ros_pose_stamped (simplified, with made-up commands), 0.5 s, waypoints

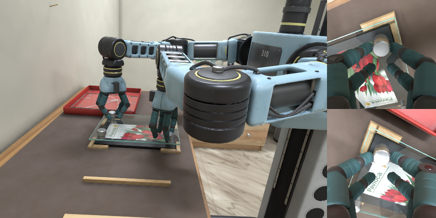R 557 -77 816, 0 0 -100, -90 -43 0, 22, tips 18 -19 131, 19 19 132, -19 17 131, -19 -18 131. L 384 43 814, 1 0 -100, 34 94 0, 21, tips 19 18 132, 19 -20 131, -19 -17 131, -19 17 131. Base. Camera 410 653 1118, -3 -94 -35, -100 1 7
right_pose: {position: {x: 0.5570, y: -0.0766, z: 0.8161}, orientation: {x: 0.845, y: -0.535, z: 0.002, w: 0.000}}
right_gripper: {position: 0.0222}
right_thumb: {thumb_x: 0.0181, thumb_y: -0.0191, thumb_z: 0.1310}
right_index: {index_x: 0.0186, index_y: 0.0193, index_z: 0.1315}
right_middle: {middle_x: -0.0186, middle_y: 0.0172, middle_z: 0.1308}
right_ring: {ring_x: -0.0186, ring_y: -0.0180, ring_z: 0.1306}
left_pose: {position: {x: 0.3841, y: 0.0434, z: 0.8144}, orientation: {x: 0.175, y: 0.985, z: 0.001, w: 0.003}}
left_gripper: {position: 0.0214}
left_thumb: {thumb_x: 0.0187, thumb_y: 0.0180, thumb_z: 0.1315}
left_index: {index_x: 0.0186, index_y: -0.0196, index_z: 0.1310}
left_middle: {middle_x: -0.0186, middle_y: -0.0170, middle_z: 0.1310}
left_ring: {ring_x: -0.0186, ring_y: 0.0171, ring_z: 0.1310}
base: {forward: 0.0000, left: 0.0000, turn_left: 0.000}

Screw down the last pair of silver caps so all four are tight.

right_pose: {position: {x: 0.5784, y: -0.0795, z: 0.8158}, orientation: {x: 0.404, y: -0.915, z: 0.003, w: -0.003}}
right_gripper: {position: 0.0040}
right_thumb: {thumb_x: 0.0181, thumb_y: -0.0057, thumb_z: 0.1261}
right_index: {index_x: 0.0186, index_y: -0.0028, index_z: 0.1229}
right_middle: {middle_x: -0.0186, middle_y: -0.0017, middle_z: 0.1237}
right_ring: {ring_x: -0.0186, ring_y: 0.0009, ring_z: 0.1235}
left_pose: {position: {x: 0.3665, y: 0.0305, z: 0.8135}, orientation: {x: 0.694, y: 0.720, z: -0.001, w: 0.002}}
left_gripper: {position: 0.0032}
left_thumb: {thumb_x: 0.0188, thumb_y: 0.0035, thumb_z: 0.1253}
left_index: {index_x: 0.0186, index_y: 0.0001, index_z: 0.1232}
left_middle: {middle_x: -0.0186, middle_y: 0.0007, middle_z: 0.1228}
left_ring: {ring_x: -0.0186, ring_y: -0.0007, ring_z: 0.1228}
base: {forward: 0.0000, left: -0.0001, turn_left: 0.000}
